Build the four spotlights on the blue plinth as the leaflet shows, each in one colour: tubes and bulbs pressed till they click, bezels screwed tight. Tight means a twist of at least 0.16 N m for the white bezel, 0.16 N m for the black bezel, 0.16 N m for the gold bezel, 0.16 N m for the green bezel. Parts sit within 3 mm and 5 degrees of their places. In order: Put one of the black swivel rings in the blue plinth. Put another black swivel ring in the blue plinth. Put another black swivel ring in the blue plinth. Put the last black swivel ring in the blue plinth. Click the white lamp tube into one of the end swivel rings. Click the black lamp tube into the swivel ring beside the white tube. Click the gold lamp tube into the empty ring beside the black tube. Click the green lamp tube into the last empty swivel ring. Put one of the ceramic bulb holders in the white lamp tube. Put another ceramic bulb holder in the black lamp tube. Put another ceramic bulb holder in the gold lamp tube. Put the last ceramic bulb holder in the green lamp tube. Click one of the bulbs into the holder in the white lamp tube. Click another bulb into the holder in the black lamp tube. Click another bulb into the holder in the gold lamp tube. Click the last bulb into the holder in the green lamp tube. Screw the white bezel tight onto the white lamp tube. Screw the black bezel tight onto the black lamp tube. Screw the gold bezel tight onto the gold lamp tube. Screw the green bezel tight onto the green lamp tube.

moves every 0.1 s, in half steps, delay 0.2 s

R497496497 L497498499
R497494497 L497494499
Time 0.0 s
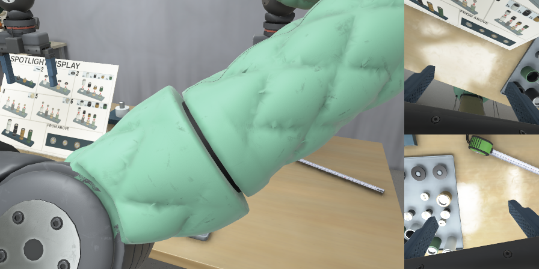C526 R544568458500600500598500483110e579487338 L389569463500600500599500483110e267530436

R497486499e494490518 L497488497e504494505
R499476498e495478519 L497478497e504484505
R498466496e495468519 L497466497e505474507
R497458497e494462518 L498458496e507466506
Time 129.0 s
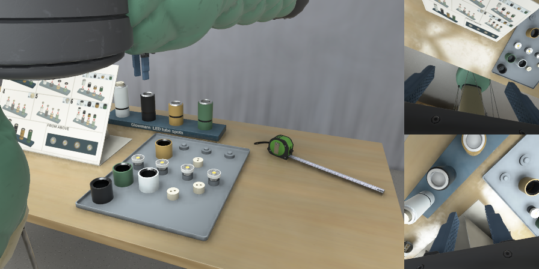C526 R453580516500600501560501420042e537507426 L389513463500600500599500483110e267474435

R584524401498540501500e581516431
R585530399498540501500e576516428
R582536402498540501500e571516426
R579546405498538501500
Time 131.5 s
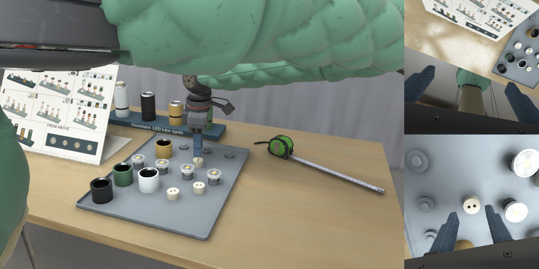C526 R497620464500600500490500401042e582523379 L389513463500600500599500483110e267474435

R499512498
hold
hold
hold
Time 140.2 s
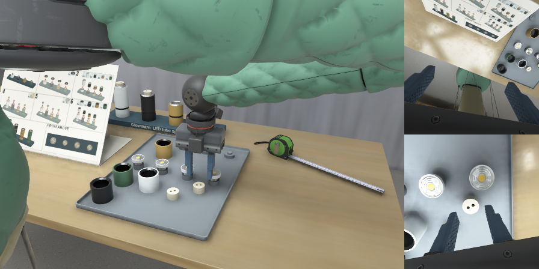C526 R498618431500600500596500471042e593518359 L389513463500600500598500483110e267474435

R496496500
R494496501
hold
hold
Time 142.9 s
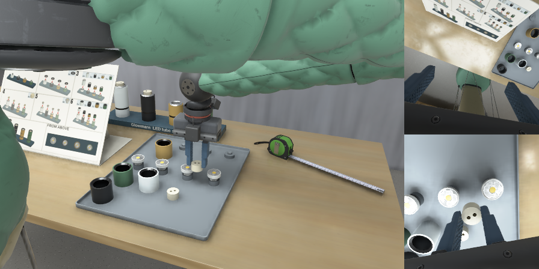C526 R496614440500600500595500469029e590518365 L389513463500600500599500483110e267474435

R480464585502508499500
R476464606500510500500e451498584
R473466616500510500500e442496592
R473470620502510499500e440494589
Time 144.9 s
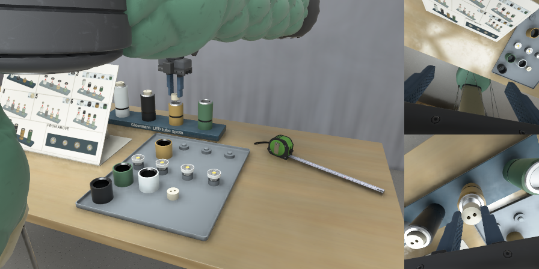C526 R477599530500600500582500443029e541516423 L389513463500600500598500483110e267474435

R503498497
R505498496
hold
hold
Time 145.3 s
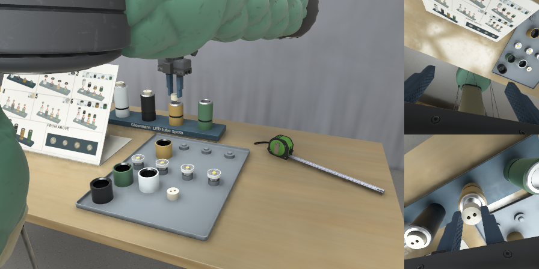C526 R477599530500600500582500443029e541516423 L388513463500600500599500483110e266474435

hold
hold
R502504499
R504512498500502500500
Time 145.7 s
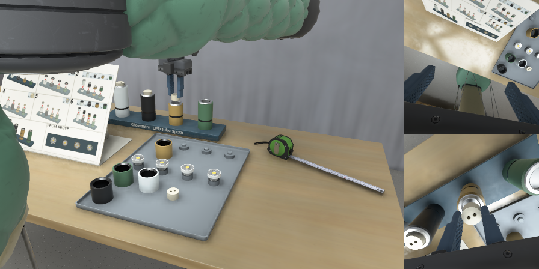C526 R477599530500600500582500443029e541516423 L388513463500600500599500483110e266474435

R504516498
R504514498
R501512497
R501510497
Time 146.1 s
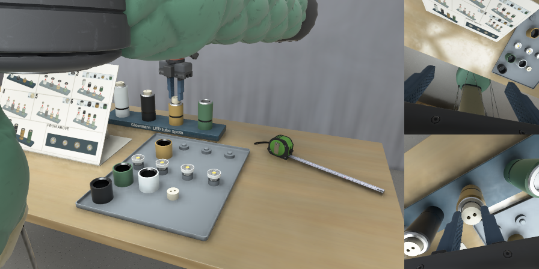C526 R478602531500600499582500442029e540518423 L388513463500600500599500483110e266474435

hold
R503500497
hold
hold
R501500497500500500513
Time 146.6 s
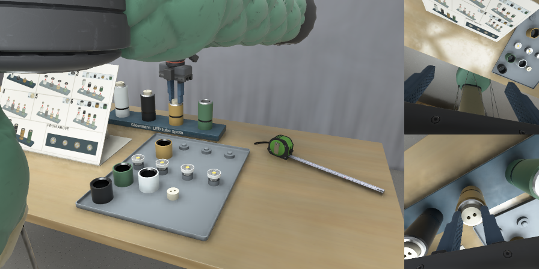C526 R478604531500600500582500442029e540519423 L388513463500600500599500483110e266474435

hold
hold
hold
R501494497
R502492495
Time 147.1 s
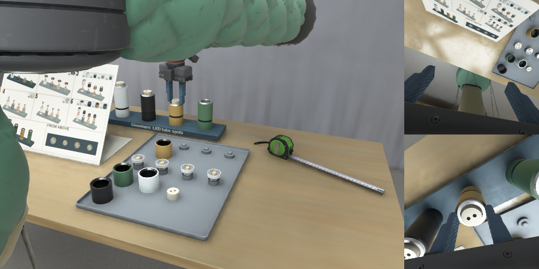C526 R478605531500600500582500442042e540520423 L388513463500600500599500483110e267474435

R501484493
R501470493
R503454472500496500500e507482497
R503444436500492500500e536472478
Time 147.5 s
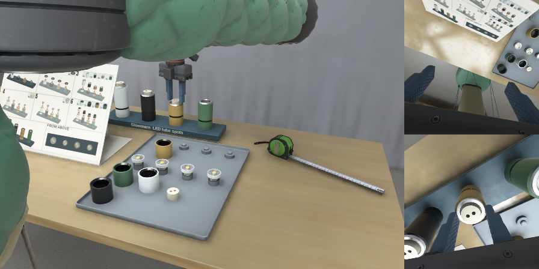C526 R478603530500600500582500442042e541519422 L388513463500600500599500483110e266474435

R507450404500488500500e557478460
R506470382500484500500e564488451
R508490375500482500500e560502448
R506508371498482501500e559510444
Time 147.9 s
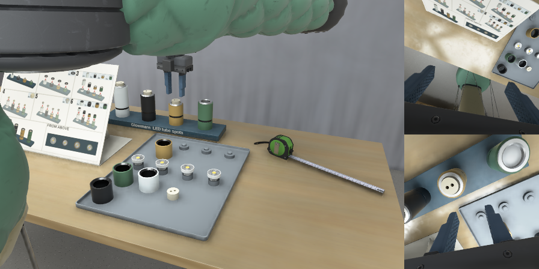C526 R478593515500600500586500448042e551512416 L388513463500600500599500483110e267474435

R506518371498482501500e552512448
R505520369498482501500e549510447
R505518369498482501500e546510445
R504518372498482501500e541510448
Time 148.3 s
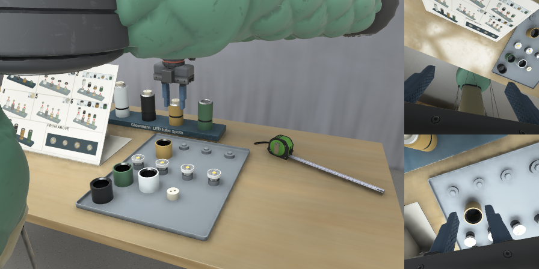C526 R480595487501600501592500461042e566511402 L389513463500600500599500483110e266474435

R505520369498482501500e543512443
R505518369498482501500e537510445
R504520372498482501500
R504526372498482501500
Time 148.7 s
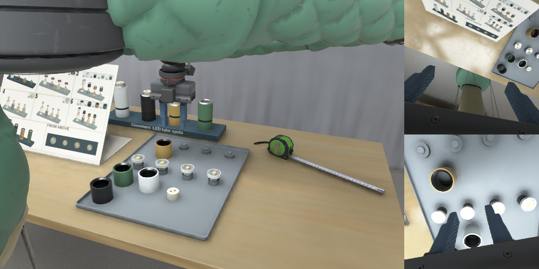C526 R481599459500600501596500474042e578512387 L389513463500600500599500483110e267474435

R504536381498484501500
R504546396499486498500e520522461
R504550422499488498500e509522476
R501544456e499520494
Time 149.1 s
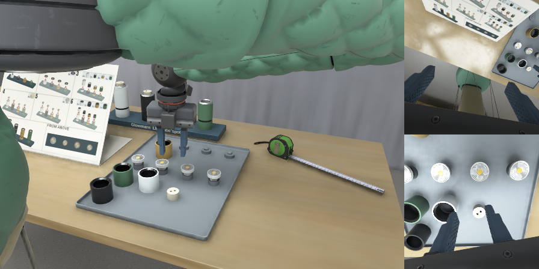C526 R482606432500600501599500486042e586516373 L389513463500600500599500483110e267474435

R498532481498498501500
R498512494
R498500496
hold
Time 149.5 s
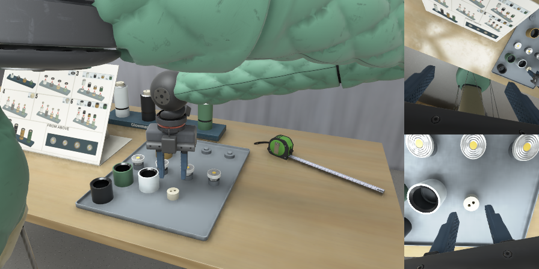C526 R482615424500600500600500491042e588519369 L389513463500600500599500483110e267474435

hold
hold
hold
R497496499
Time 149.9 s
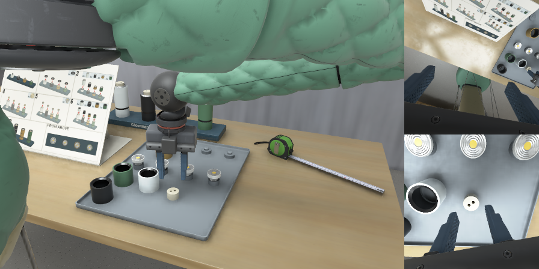C526 R482615424500600500600500491042e588520369 L389513463500600500598500483110e267474435

hold
hold
hold
R499512498
R499530498
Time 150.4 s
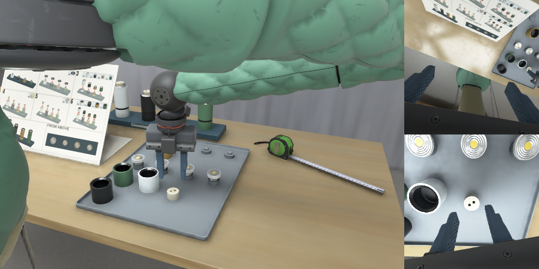C526 R482615424500600500600500491042e588520369 L389513463500600500599500483110e267474435

R498540496
R499542498
R499534498
R499522498502500499476
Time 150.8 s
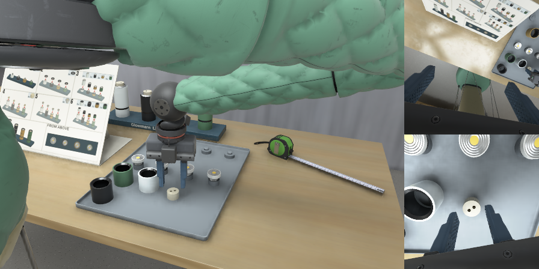C526 R482622424500600500600500491042e587523370 L389513463500600500599500483110e267474435

hold
R499500498500500500500
hold
hold
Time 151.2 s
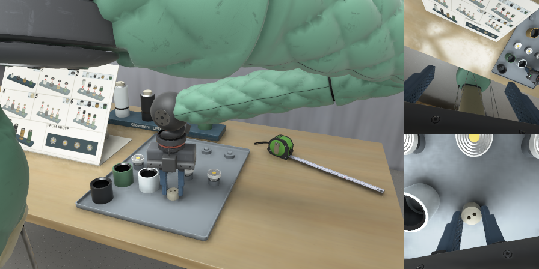C526 R482627424500600500600500491029e586526370 L389513463500600500599500483110e267474435

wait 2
R499496498
R499492498
R498486501
R499480503e499488509
R502472510500502500500e498486510
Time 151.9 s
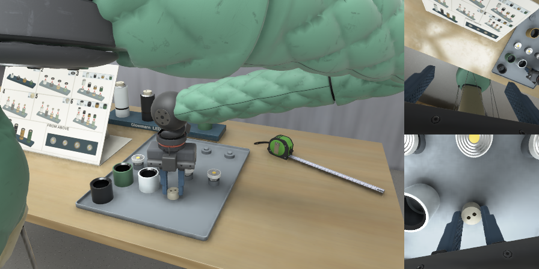C526 R482626424500600500600500491029e586525370 L389513463500600500599500483110e267474435

R503462518500504500500e499482509
R505458526500506500500e497482512
R506456534500506500500e496480515
R509456542500508500500
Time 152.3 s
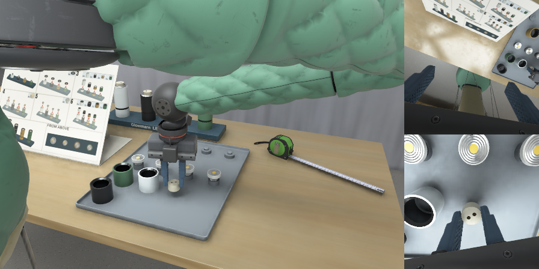C526 R483619428500600500599500488029e587521371 L389513463500600500599500483110e267474435

R510458548500510500500
R511458556500512500500
R514458564500512500500
R518458584502516499500e481484536
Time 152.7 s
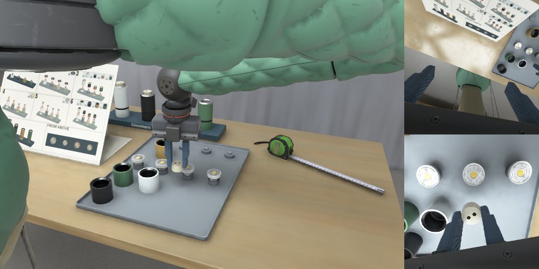C526 R484612436500600500599500483029e586518372 L389513463500600500599500483110e267474435

R523460601502520499500e476482545
R524460612500522500500e470488552
R525462615500522500500e465490556
R524464612502522499500e462494558
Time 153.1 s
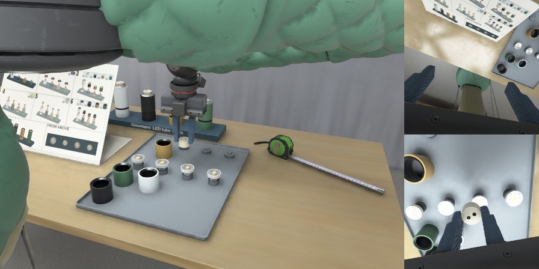C526 R489603455500600500596500471029e584514378 L389513463500600500599500483110e267474435

R525464613502522499500e460494559
R525466609502520499500e456496560
R526462611502520499500e452496562
R525464613502522499500e446496567
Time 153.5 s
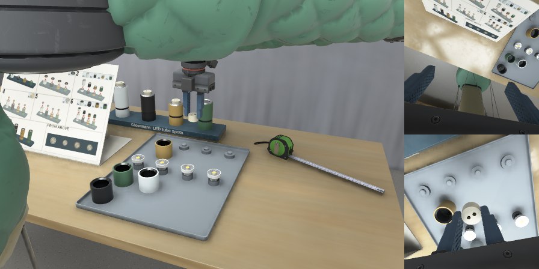C526 R494596481500600499589500455029e577511389 L389513463500600500599500483110e267474435

R526472613502522499500e437502572
R525490605501520497500e437510566
R520508594502518499500e434520565
R513524560502512499500
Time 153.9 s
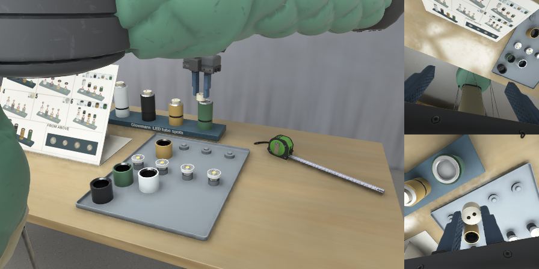C526 R500589506499600499581500441029e567509401 L389513463500600500599500483110e267474435

R507526527504506498500
R504518505
hold
R500496496500500500500
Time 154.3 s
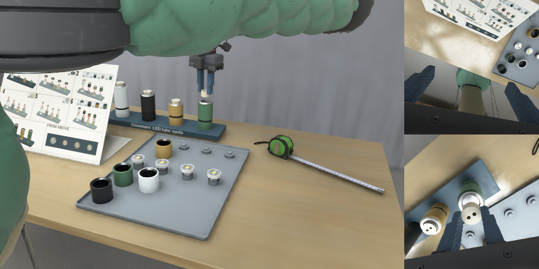C526 R503593521500600500574500433029e559512409 L389513463500600500598500483110e267474435

hold
R500500500
R499506498
R498512496500498500500
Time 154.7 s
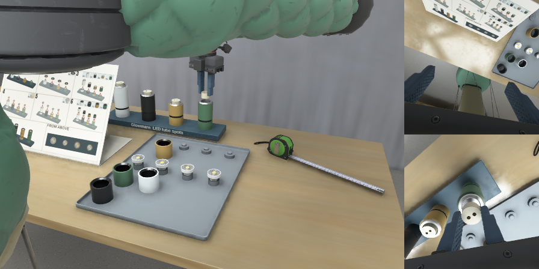C526 R503594521500600500574500433029e559512409 L389513463500600500599500483110e266474435

R498514496
R499514498
R499512498
R501510497
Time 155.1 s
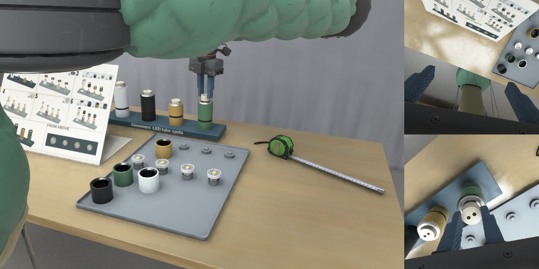C526 R503597521500600500575500434029e559514409 L389513463500600500599500483110e266474435

R501504497
R499500498
hold
hold
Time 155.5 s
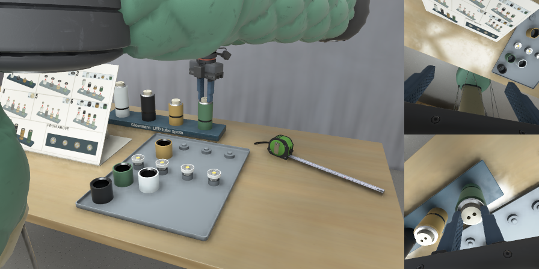C526 R503599521500600500575500434029e558515409 L389513463500600500599500483110e266474435

R501498497500500500513
hold
hold
hold
hold
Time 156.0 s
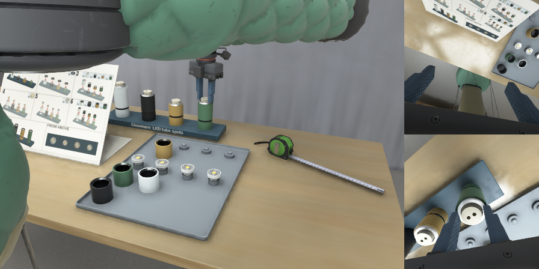C526 R503600521500600500575500434042e558515409 L389513463500600500599500483110e266474435

R499494498
R498490496
R498478494
R496464486e494488507
R483454460500502500500e508482494
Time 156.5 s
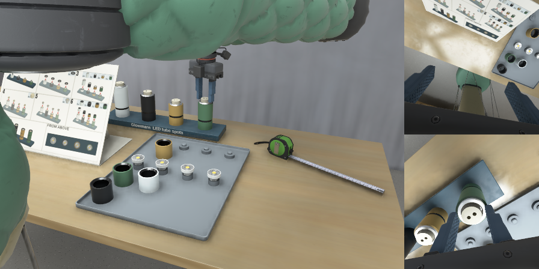C526 R503599521500600500575500434042e558515409 L389513463500600500599500483110e266474435

R469456428500502500506e521484482
R459472404500502500500e528496473
R452494388e530506468
R449516385498502501500e525510472
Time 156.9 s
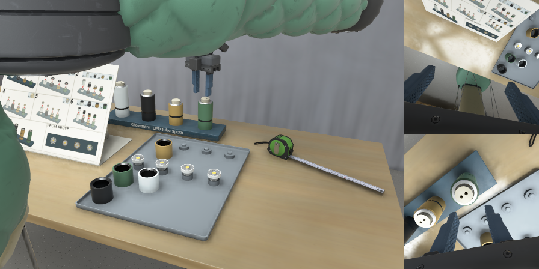C526 R499591513500600500574500433042e563510405 L389513463500600500599500483110e266474435

R450528387498504501500e518518477
R450534389498504501500e517526478
R448534389e514522481
R450540387498502501500e509526485
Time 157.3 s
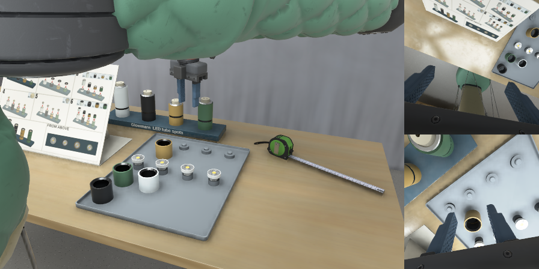C526 R488593489501600501573500432048e571510396 L389513462500600500599500483110e266474435

R452542392e506528489
R457554405498502501500e498534496
R465560424e496538500
R477552451
